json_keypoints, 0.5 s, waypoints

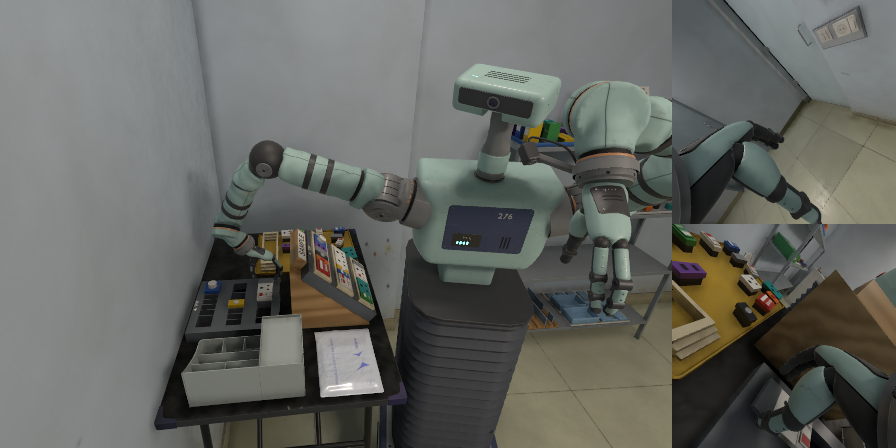R -12 -592 66, 1 0 -100, -21 98 -1, 54, tips 13 6 104, 18 73 105, 3 73 105. L 534 -7 502, 0 0 -100, -100 0 0, 81, tips 13 10 103, 18 -89 104, 3 -90 105. Base. Camera 956 -258 783, -88 -10 -47, -12 99 1
{"right": {"points": [-13.9, -592.0, 186.2, -4.4, -628.6, 66.4, -20.3, -556.0, 66.0], "thumb": [12.7, 5.8, 104.2], "index": [17.9, 72.8, 105.0], "middle": [3.3, 72.6, 105.0]}, "left": {"points": [534.2, -6.5, 622.4, 483.7, -6.6, 502.4, 584.3, -6.6, 502.3], "thumb": [12.7, 10.3, 103.3], "index": [17.8, -89.0, 104.3], "middle": [3.4, -89.5, 105.3]}, "base": [0.0, 0.0, 0.000]}

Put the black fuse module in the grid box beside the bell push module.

{"right": {"points": [-132.4, -617.8, 191.7, -118.6, -644.1, 72.1, -126.4, -588.8, 72.1], "thumb": [12.8, 15.5, 104.2], "index": [17.8, 62.5, 105.0], "middle": [3.4, 63.0, 105.2]}, "left": {"points": [534.4, -6.1, 622.2, 483.9, -6.2, 502.3, 584.5, -6.3, 502.1]}, "base": [0.2, -0.1, 0.000]}
